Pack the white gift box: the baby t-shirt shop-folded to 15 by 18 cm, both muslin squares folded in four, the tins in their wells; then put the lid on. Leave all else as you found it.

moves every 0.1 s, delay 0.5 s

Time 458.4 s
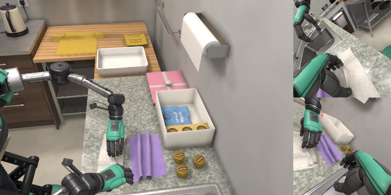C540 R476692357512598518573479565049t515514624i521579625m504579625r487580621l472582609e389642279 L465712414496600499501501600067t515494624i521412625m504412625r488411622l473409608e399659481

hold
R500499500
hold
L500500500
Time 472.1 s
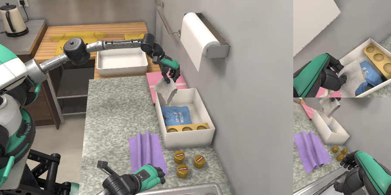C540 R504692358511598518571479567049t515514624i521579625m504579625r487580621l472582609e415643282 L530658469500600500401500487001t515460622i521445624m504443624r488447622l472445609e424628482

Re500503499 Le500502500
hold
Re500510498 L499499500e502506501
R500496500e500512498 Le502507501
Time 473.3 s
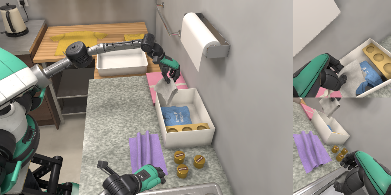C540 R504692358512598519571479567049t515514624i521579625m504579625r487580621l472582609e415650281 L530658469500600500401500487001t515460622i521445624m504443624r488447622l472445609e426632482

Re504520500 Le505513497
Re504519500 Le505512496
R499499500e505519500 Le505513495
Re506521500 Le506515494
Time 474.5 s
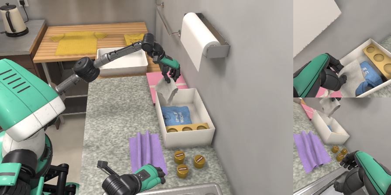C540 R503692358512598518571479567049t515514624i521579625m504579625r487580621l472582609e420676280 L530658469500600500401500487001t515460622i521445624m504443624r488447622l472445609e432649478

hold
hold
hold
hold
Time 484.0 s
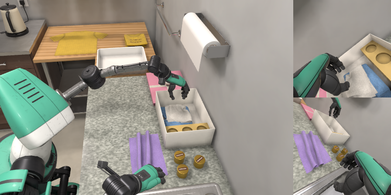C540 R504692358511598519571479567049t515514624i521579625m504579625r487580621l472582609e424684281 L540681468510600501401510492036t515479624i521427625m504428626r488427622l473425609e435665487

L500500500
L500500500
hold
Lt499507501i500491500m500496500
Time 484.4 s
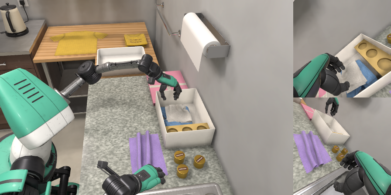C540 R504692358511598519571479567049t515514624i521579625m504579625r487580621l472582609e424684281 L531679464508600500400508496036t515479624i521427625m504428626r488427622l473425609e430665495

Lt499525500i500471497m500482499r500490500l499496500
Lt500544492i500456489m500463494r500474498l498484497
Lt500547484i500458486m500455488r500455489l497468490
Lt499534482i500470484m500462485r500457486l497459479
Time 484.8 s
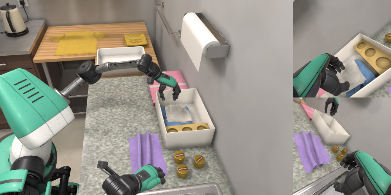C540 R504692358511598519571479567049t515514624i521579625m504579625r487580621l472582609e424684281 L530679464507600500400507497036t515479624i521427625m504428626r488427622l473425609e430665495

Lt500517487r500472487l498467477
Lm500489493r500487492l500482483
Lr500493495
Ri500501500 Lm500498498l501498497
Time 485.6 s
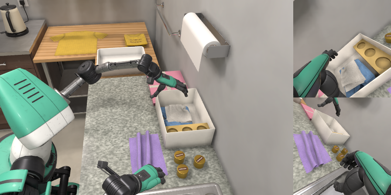C540 R504692358511598519571479567049t515514624i521579625m504579625r487580621l472582609e424684281 L530679464507600500400507497096t515536607i521371607m504371609r487373607l469376585e430665495

Rt499471484i500526486m500533486r500537486l498534481
Rt500485489i500514491l498527480
Rm500511493r500512492l498517484
Rt501498497r500506495l499507492
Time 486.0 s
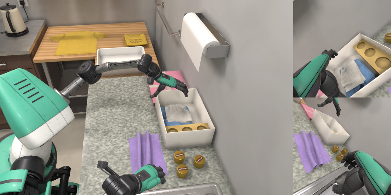C540 R504692358511598519571479567065t515507625i521589625m504585625r487582622l472582609e424684281 L530679464507600500400507497096t515536607i521371607m504370608r487369605l469375583e430665495

Rt500504503i500497502m500497503r500497503l501495505 Lt500497503i500502503m500503503r500503503l501502503
Rt500511508i500491507m500490508r500490509l502489511 L498499499t500492507i500508507m500508507r500509507l502506508
R499500501500501500500t500512510i500488510m500488510r500489509l502489511 L496499497t500488510i500512510m500512510r500512510l502509510
R499499502t500511508i500489509m500488509r500487509l501489509 L494499495499500500500t500490508i500513510m500512509r500512509l502509509
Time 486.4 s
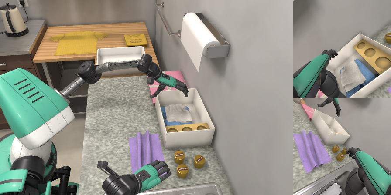C540 R504692358511598519571479567096t514465608i521629608m504627610r487626608l470619591e424684281 L530679464507600500400507497096t515536607i521371607m504370608r487369605l469375583e430665495

R499499503499502501500i500489508m500488508r500487508l500490507 L491500493t500492505i500512509m500512509r500512508l501510509
R499499504499503501500t500504502i500487508m500487507r500488506l500491506 L489500491499499501500i500513508m500512508r500513507l501510508
R499500505499503501500t500504502i500487507m500487505r500488503l500490505 L488500489498499501500t500496501i500515506m500513505r500512505l500511508e494497504
R499500506499503501500t500505503i500486504m500487502r500488501l501492504 L486501487498500501500t500496502i500516504m500514502r500511503l500509506e493496505
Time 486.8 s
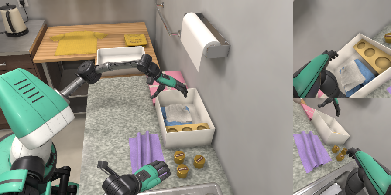C540 R504692358511598518571479567096t515470612i521624612m504624614r487623612l471615595e424684281 L530679464507600500400507497096t515531611i521375611m504375613r487375609l470379588e430664495

R499500507499504502500t500508504i500487502m500488500r500489501l501493503 L484502487498500501500t500494503m500513500r500510501l500510506
R498500508499505502500t500510504i500490500m500489499r500488500l500500501 L484502487498499501500t500492504i500509500m500512500r500512500
R498502509499505502500t500513503i500496500m500495500r500495500l500497502 L484503487498499501500t500492504i500504500m500506501r500512500l501507504
R499501510499506501500t500511502i500495500m500495500r500495500l500496502 L484504486498499501500t500490503i500504499m500506500r500505500
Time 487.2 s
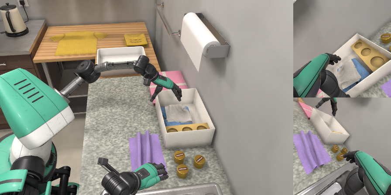C540 R503692360511598517573480565096t515479618i521612621m504610623r487609620l472604603e425683282 L526679461506600499400506496096t515522618i521388622m504388623r488388619l472389598e429664496

R499501510500506502500t500510501i500496500m500496500l500496502 L485504486498499501500t500490502i500504500m500504500r500504500l500503501
R498501510500506502500i500496500l500498501 L485504487498499501500t500492501l500503501
R498502511500507502500t500504500 L486506488498499501500t500490500l500503501
R498503512500508503500t500504500 L486509488498498501500t500495500e495498503
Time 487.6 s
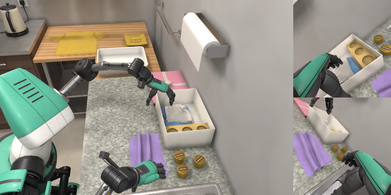C540 R503692363509598515578484560089t515489623i521594625m504593625r487592622l472596606e426681283 L519680454505600496400505495092t515514622i521407626m504406625r488405621l472402606e426663499

R499504514500508503500 L486512488498498501500t500496500
R499505514500509503500i500498500m500499500 L486514488498498501500t500499500i500501500m500501500
R499505515500509503500t500509500i500494500m500497500 L487515488498498501500t500492500i500505500m500503500
R499507515500509503500t500501500i500499500m500500501 L487518489499498501500t500499500i500501500m500501500
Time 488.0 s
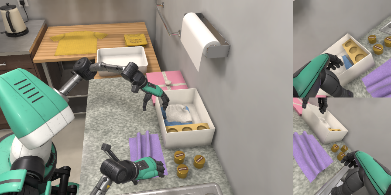C540 R502693367508599514584486552074t515500625i521589625m504589625r487590622l472592608e429679285 L512682448504600493400504493077t515503625i521411625m504411625r488411621l472407608e424664501

R499508515501509502500i500502500m500501500 L488519490499498501500t500499500i500498500m500499500
R499509515501509502500m500502500 L490520491499498500500i500497500
R499509514500508502500 L491520491499499500500
R499511514500508502500 L493519492
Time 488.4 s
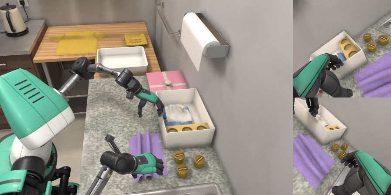C540 R502695372505599513590490542070t515503625i521589625m504589625r487590622l472591608e432677288 L507687444504599491400503490071t515498625i521411625m504411625r488411621l473409608e422664503

R499514513500508502500 L495519493e501503501
R499517513500507502500 L495520494e501503501
R499519512500506502500 L495520494500500499500e501503501
R499520509500504501500 L497520496
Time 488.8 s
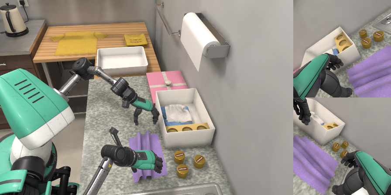C540 R502699380503599513596493528069t515505625i521588625m504589625r487590622l472591608e436674292 L502696438504599489401502487068t515495625i521411625m504411625r488411621l473409608e421666505

R499519505500502500500 L499519498
R500518501500501500500 L499517499
R500516500e500502499 L499515500
R500513500 L499513500
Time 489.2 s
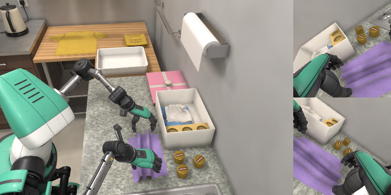C540 R501706385501599513599496517069t515505625i521589625m504589625r487590622l472591608e441672297 L500705435504599489401502487068t515495625i521411625m504411625r488411621l473409608e422668506

R499510500 L500510500
R499508500 L500507500
R500505500 L500505500
hold
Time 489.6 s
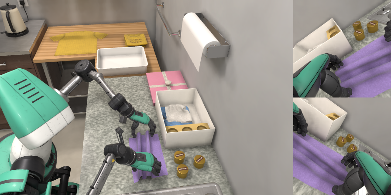C540 R501714387501599513599497514069t515505625i521589625m504589625r487590622l472591608e443673298 L499713434504599489401503487068t515495625i521411625m504411625r488411621l473409608e422670507

hold
hold
R499502500 L499502500
R499503500 L499503500
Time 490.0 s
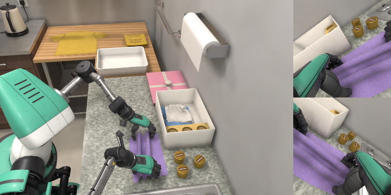C540 R501719387501599513599497514069t515505625i521589625m504589625r487590622l472591608e443674298 L499718435504599489401503487068t515495625i521411625m504411625r488411621l473409608e423672507

R500502500 L499503500
hold
Lt500501500
R500502500
Rt500497500i500503500m500503500r500503500l500503499 Lt500504500i500497500m500497500r500497500l500498500
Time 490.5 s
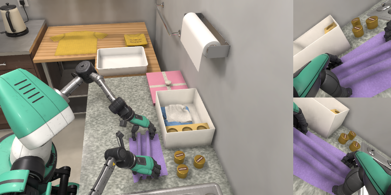C540 R501719387501599513599497514069t515505625i521589625m504589625r487590622l472591608e443675298 L499718435505599489401503487068t515495625i521411625m504411625r488411621l473409608e423672507

R498502499t500490499i500509500m500509500r500509500l500507497 L498502499t500511499i500491500m500490500r500491500l500493498
R496501499t501482498i500513500m500514500r500514500l500511495 L496502499t500519498i500490501m500483500r500489500l500490495
R495501499t501477495i500515498m500516499r500516499l500512493 L496501499500500500500t500524495i500484498m500477498r500486499l500490495e497498502
R496501500500500500500t500481494m500512498 L496501500t500519494m500478497r500490499e497495500
R496500500t500493497i500505498m500507499l500504497 L496501500t500505498m500485496r500492499e498497500
R495499500t499503501l499504498 L495499500t500496501m500501500l499496497e499501501
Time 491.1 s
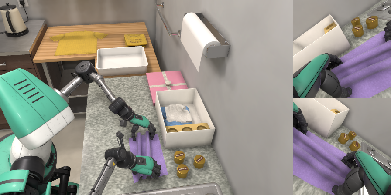C540 R501719387501599513599497514070t515504625i521589625m504589625r487590622l472592608e443675298 L499718435504599489401503487069t515495625i521411626m504411625r488410621l473408608e423672507

R495499499t500506502m500500501 L495499499m500507502e500501500
R495500499t500505502m500499500 L495500499t500496502m500508502
R495501499 L495500499500500501500l499497498
R496501499 L496500500m500502500
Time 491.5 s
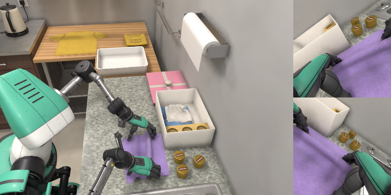C540 R499720387501599513599498514096t516482621i521606624m504607624r487608621l473603603e442675297 L497719434504599489401503487096t515519620i521395624m504388624r488395621l473398603e422672508

L497501499t500499500m500502500
R499500500 Lm500503501
hold
Rt499500500
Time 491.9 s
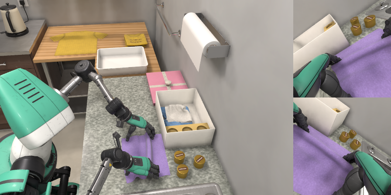C540 R498720387501599513599498514096t515484621i521605624m504609624r487609621l472605602e442675297 L496719434504599489401503487096t515515621i521394624m504388624r487391620l472397603e421672508

L500501500
Lm500504501
hold
R500501501
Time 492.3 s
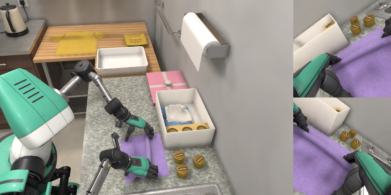C540 R496720386501599513599498514096t516486622i521605624m504609624r487609621l472606601e441675296 L494719434504599489401502487096t515514622i521394624m504390624r487391620l472396602e421672508

Lm500504501l500497498
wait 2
R498501500t501496497i500509495m500505497r500505497l500504497 L498502500t500505497i500493496m500499498r500495497l500494496
R497502499t501490494i500513493m500512493r500510493l500510492 L496502499t500510495i500486492m500493494r500491494l499489491
R496503499t500487491i500513493m500513492r500510493 L495503499t499510494i500487492m500492492r500491494
R495502499t497490492i500511493m500507496 L495502499t497506496i500488492m500491493r500493496
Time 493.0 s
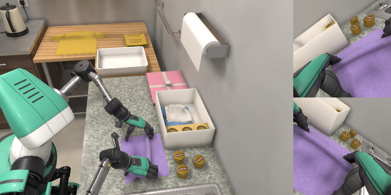C540 R496720387501599512599498514096t514485622i521605624m504609624r487609621l472606601e442675296 L494719434504599489401503487096t515514622i521394624m504391624r487391620l472395602e421672508

R495502500t499497497i500508494m500501499 L496502500m500495498
R496501500t500502501i500506495 L496502500t501501499i501494496m500498501
R498501500t502503502i501505496 L497501500
Ri501504496
hold
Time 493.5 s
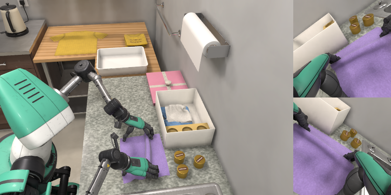C540 R495721386501599513599498514096t515477617i521613621m504619618r487617615l472612597e441676296 L493720434504599489401502487096t515522618i521385620m504385619r487384615l472388596e421672509

Lm500501500
Ri500499499m500499500
R499500500t500497498i500501498m500502498r500503498l499504496 Li500498497m500502500
R498501499t500491493i500507494m500508493r500508493l498506494 L498501500t500506496i500493493m500495496r500495496l499494494
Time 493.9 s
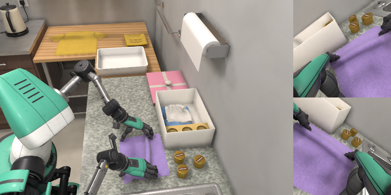C540 R494722386501599513599498514096t514475615i521618619m504620617r487620613l472614595e441676295 L492720433503599489401502487096t514525616i521381618m504380617r487380614l472387596e421672509

R496502499t500489492i500510492m500511492r500509493l497510489 L496503499t500510492i500491491m500488490r500492493l498490490
R495503499t501493493r500508493 L496503499i500491491m500488490r500492493
R496503499t500497497m500504497 L496503500t500505495m500493495r500493494
R496504500 L495504500t500502497m500499499l499496495
